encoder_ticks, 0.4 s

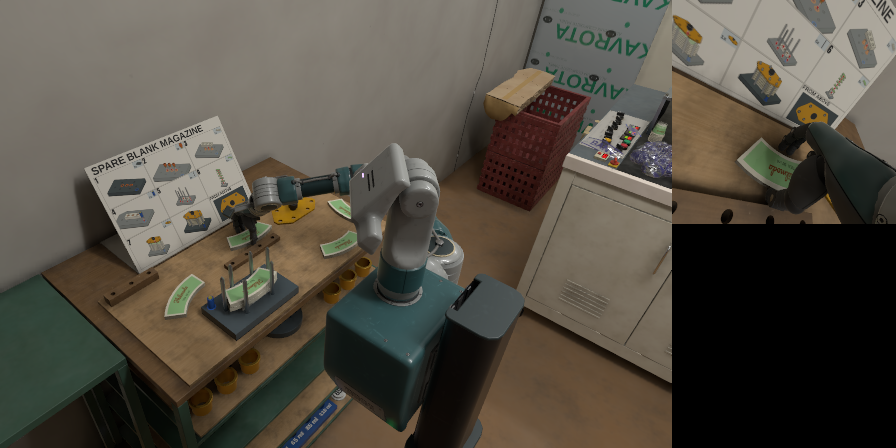R joints 89 46 -99 92 53 -65 71, 651 -200 25, 0 0 -100, 97 -25 0, 57, tips 15 9 124, 24 81 125, 7 82 125, -10 40 66, -21 39 59. Torso joints 634. Base. Camera -206 537 936, 47 -64 -61, -78 -62 5
3058,2575,924,3095,2653,1310,2857,57,15,9,124,24,81,125,7,82,125,-10,40,66,-21,39,59,634,0,0,2048

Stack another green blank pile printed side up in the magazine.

3057,2578,923,3102,2650,1308,2862,44,15,18,124,24,75,126,7,77,125,-10,40,66,-21,39,59,634,0,0,2048
